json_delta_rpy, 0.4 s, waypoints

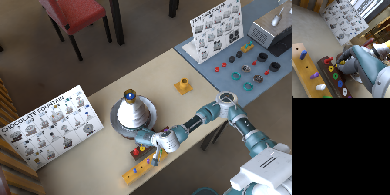R 502 121 128, 16 3 -99, 86 49 16, 2, tips 16 39 124, 23 51 125, 5 59 125, -10 43 56, -22 42 51. Base. Camera 161 302 1222, 43 -28 -86, -59 -81 -3

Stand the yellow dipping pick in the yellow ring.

{"arm": {"position": {"x": 0.8, "y": -0.9, "z": -10.6}, "rotation": {"roll": 0.2, "pitch": -0.2, "yaw": 0.0}, "grip": 0.00, "thumb": {"thumb_x": -2.0, "thumb_y": 13.0, "thumb_z": -5.0}, "index": {"index_x": -0.3, "index_y": -1.3, "index_z": -0.4}, "middle": {"middle_x": 1.0, "middle_y": -14.0, "middle_z": -7.0}, "ring": {"ring_x": 0.6, "ring_y": -1.4, "ring_z": 0.3}, "little": {"little_x": 0.7, "little_y": -0.9, "little_z": 0.9}}, "base": {"forward": -0.4, "left": 0.2, "turn_left": 0.0}}
